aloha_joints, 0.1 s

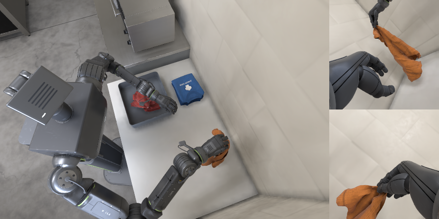R joints 52 29 -48 102 23 -34 33, 639 -14 459, 62 42 -67, 55 38 74, 0, tips 14 37 105, 19 44 106, 3 41 106, -11 38 102, -23 40 92. L joints -24 49 -10 131 18 -17 20, 414 180 257, 53 -31 -79, -69 39 -61, 32, tips 13 -17 105, 17 -61 105, 3 -61 106, -11 -62 102, -23 -63 92. Torso joints 899. Base. Camera 450 -215 1208, -7 39 -92, 100 6 -5
[-0.423, 0.848, -0.172, 2.294, 0.311, -0.290, 0.352, 0.39, 0.013, -0.017, 0.105, 0.017, -0.061, 0.105, 0.003, -0.061, 0.106, -0.011, -0.062, 0.102, -0.023, -0.063, 0.092, 0.904, 0.508, -0.845, 1.781, 0.399, -0.599, 0.572, 0.00, 0.014, 0.037, 0.105, 0.019, 0.044, 0.106, 0.003, 0.041, 0.106, -0.011, 0.038, 0.102, -0.023, 0.040, 0.092, 0.899, 0.000, 0.000, 0.000]

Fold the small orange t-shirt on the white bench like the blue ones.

[-0.424, 0.849, -0.171, 2.294, 0.311, -0.288, 0.352, 0.39, 0.013, -0.017, 0.105, 0.017, -0.061, 0.105, 0.004, -0.061, 0.106, -0.011, -0.062, 0.102, -0.023, -0.063, 0.092, 0.875, 0.465, -0.837, 1.835, 0.334, -0.674, 0.600, 0.00, 0.022, 0.087, 0.066, 0.014, 0.014, 0.088, 0.005, 0.027, 0.096, -0.011, 0.038, 0.102, -0.023, 0.040, 0.092, 0.899, 0.000, 0.000, 0.000]
